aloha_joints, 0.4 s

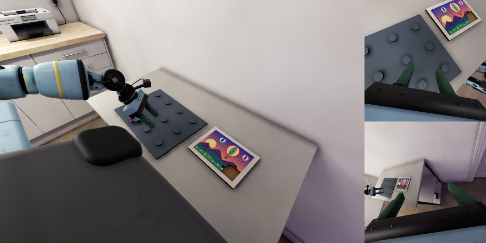R joints 43 65 42 131 106 -100 -147, 360 -377 356, 62 46 -63, 31 -89 -34, 110. L joints 100 99 -91 114 -69 49 -48, 405 448 73, 35 -43 -83, -77 -64 1, 54. Torso joints 414. Base. Head 44 45. Camera 168 57 503, 51 49 -71, 70 -72 0
[1.750, 1.731, -1.585, 1.982, -1.196, 0.847, -0.832, 0.49, 0.745, 1.134, 0.738, 2.281, 1.845, -1.749, -2.574, 1.00, 0.414, 0.000, 0.000, 0.000, 0.769, 0.784]

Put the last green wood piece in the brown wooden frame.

[1.698, 1.890, -1.613, 2.056, -1.546, 0.623, -0.160, 0.49, 0.743, 1.132, 0.738, 2.282, 1.842, -1.749, -2.575, 1.00, 0.414, 0.000, 0.000, 0.000, 0.768, 0.784]
